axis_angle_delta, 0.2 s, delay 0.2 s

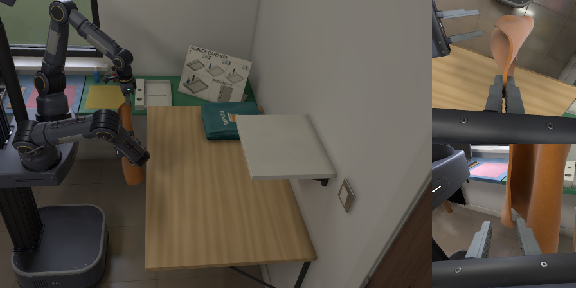R 373 12 934, -44 84 -31, 89 46 0, 35. L 414 100 1097, 4 1 -100, -26 97 0, 4. Base. Camera 531 -1453 2172, 15 75 -64, 99 -13 9

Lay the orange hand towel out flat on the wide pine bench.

right position: -0.3 2.8 -1.7
left position: 0.0 0.0 0.0; gripper: 0.6
base: 0.0 0.0 0.0
